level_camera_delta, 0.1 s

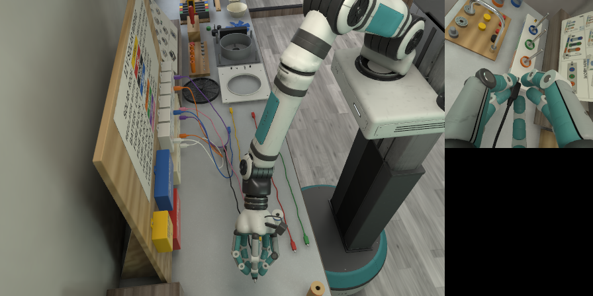R 38 816 297, -6 62 -78, -93 24 26, 23, tips 0 -19 147, 18 -6 147, 11 16 147, -11 17 147, -19 -7 147. Base. Camera 1059, -4 76 65, 100 5 0

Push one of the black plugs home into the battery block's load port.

R501501486500500500485t500501500i499501500m500500500r498487495l506513495 B500500500
